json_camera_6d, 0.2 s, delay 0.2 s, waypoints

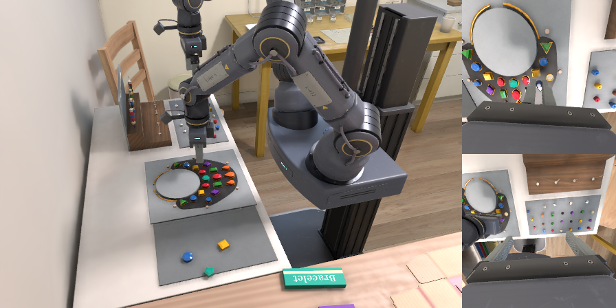R -118 -248 1086, 0 79 61, -26 -59 77, 110. L -94 9 1061, 0 80 60, -6 -60 80, 12. Camera 1497, 0 -79 -61
{"right": {"position": [-0.118, -0.248, 1.086], "rotation": [-0.967, 0.155, -0.204, -0.256, -0.588, 0.768], "gripper": 0.110}, "left": {"position": [-0.094, 0.009, 1.061], "rotation": [-0.998, 0.035, -0.047, -0.059, -0.601, 0.797], "gripper": 0.012}}

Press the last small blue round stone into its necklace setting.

{"right": {"position": [-0.118, -0.247, 1.085], "rotation": [-0.968, 0.152, -0.200, -0.251, -0.588, 0.769], "gripper": 0.110}, "left": {"position": [-0.101, 0.005, 1.091], "rotation": [-0.999, 0.021, -0.025, -0.033, -0.608, 0.793], "gripper": 0.000}}
